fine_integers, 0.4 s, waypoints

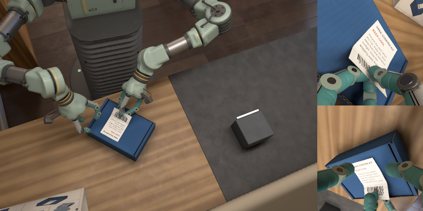R 577 -148 1002, 25 28 -93, -95 23 -19, 47, tips 0 -32 147, 28 16 146, -27 16 147. L 547 -23 934, 51 -58 -64, 42 -48 77, 0, tips 0 6 147, 5 -6 146, -6 -4 148. Base. Camera 980 -70 2024, -36 16 -92, 26 96 6
57725,-14819,100210,-17413,21375,868,4743,0,-3183,14667,2752,1581,14636,-2740,1569,14676,54665,-2272,93434,21480,8073,3808,0,0,601,14719,468,-579,14578,-624,-407,14753,0,0,0

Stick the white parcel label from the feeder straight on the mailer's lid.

61340,-8841,98144,-17128,21656,785,4766,0,-3198,14673,2784,1598,14645,-2725,1562,14649,54658,-2296,93432,21479,8079,3805,576,0,-913,13848,-913,529,13592,790,987,13647,6,1,0
